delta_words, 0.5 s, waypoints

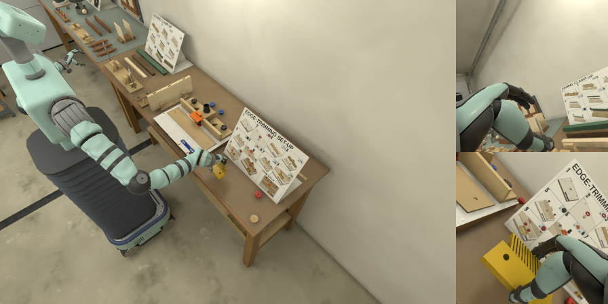R -58 1086 735, -1 100 0, 76 1 64, 62, tips 12 3 105, 17 78 107, 3 77 106. L -909 929 1442, 50 61 61, 0 71 -70, 60, tips 12 -3 104, 18 -76 105, 4 -76 105. Base. Camera 1182, 0 80 61, 100 0 0

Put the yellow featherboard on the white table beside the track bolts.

R left 1 up 1 away 1 tipaway 0 close 15t500531496i499484501m500484498 L left 1 down 2 away 2 tipaway 0 open 1t500500500i500500500m500499500 B505647498
